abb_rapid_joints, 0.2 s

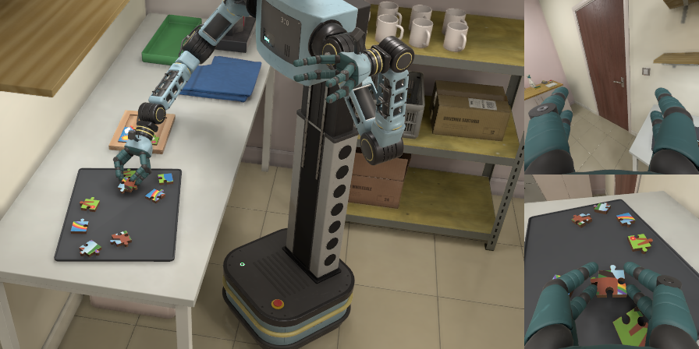R joints 23 31 -49 75 52 -19 74, 578 -119 55, 65 48 -59, 59 -80 0, 33, tips 19 -25 131, 19 24 131, -19 29 132, -19 -29 132. L joints 3 45 74 132 -97 86 -100, 361 471 627, 99 -8 -7, -9 -99 -12, 112, tips 19 66 131, 19 -66 131, -19 -66 131, -19 66 131. Torso joints 832. Base. Camera 1234 1504 1381, -47 -65 -60, -83 56 4
T_ROB_R: MoveAbsJ [22.7,30.6,-49.2,74.7,52.3,-18.5,74.3], vmax, fine, tool0;
T_ROB_R: g_MoveTo 32.8;
T_ROB_R: Set_thumb [18.6,-25.2,131.2];
T_ROB_R: Set_index [18.6,23.9,130.7];
T_ROB_R: Set_middle [-18.6,28.5,131.6];
T_ROB_R: Set_ring [-18.6,-28.8,131.8];
T_ROB_L: MoveAbsJ [3.4,44.6,73.7,132.0,-96.7,85.6,-99.9], vmax, fine, tool0;
T_ROB_L: g_MoveTo 111.7;
T_ROB_L: Set_thumb [18.6,66.1,131.0];
T_ROB_L: Set_index [18.6,-66.1,131.0];
T_ROB_L: Set_middle [-18.6,-66.1,131.0];
T_ROB_L: Set_ring [-18.6,66.1,131.0];
Set_torso [831.7];
Set_base [0.0,0.0,0.0];

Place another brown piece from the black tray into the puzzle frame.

T_ROB_R: MoveAbsJ [21.3,41.7,-51.5,83.6,63.2,-16.8,69.3], vmax, fine, tool0;
T_ROB_R: g_MoveTo 34.9;
T_ROB_R: Set_thumb [18.6,-25.8,131.3];
T_ROB_R: Set_index [18.6,25.5,131.0];
T_ROB_R: Set_middle [-18.6,22.6,131.3];
T_ROB_R: Set_ring [-18.6,-24.1,131.4];
T_ROB_L: MoveAbsJ [3.4,44.6,73.6,132.1,-96.8,85.6,-99.8], vmax, fine, tool0;
Set_base [-0.1,-0.1,0.0];
